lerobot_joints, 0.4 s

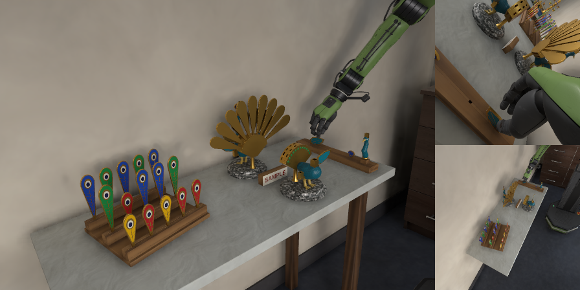R joints -38 47 56 12 34, 145 -606 857, -3 -33 -94, 100 -2 -3, 17, tips 15 31 125, 23 63 126, 7 63 126, -10 40 66. Torso joints 938. Base. Camera 1194 132 1317, -56 -74 -37, -78 62 -6
{"j1.pos": -38.0, "j2.pos": 47.3, "j3.pos": 55.7, "j4.pos": 12.5, "j5.pos": 34.2, "grip.pos": 18, "thumb_x.pos": 15.2, "thumb_y.pos": 30.6, "thumb_z.pos": 124.7, "index_x.pos": 23.4, "index_y.pos": 62.5, "index_z.pos": 125.5, "middle_x.pos": 6.6, "middle_y.pos": 62.7, "middle_z.pos": 125.5, "ring_x.pos": -10.0, "ring_y.pos": 40.1, "ring_z.pos": 65.7, "t1.pos": 938.0, "forward.pos": 0.0, "left.pos": 0.0, "turn_left.pos": 0.0}

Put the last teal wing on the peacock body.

{"j1.pos": -37.2, "j2.pos": 46.8, "j3.pos": 54.9, "j4.pos": 12.6, "j5.pos": 33.4, "grip.pos": 18, "thumb_x.pos": 14.5, "thumb_y.pos": 30.9, "thumb_z.pos": 124.7, "index_x.pos": 23.3, "index_y.pos": 62.4, "index_z.pos": 125.5, "middle_x.pos": 6.5, "middle_y.pos": 62.8, "middle_z.pos": 125.5, "ring_x.pos": -10.0, "ring_y.pos": 40.4, "ring_z.pos": 65.6, "t1.pos": 938.0, "forward.pos": 0.0, "left.pos": 0.0, "turn_left.pos": 0.0}
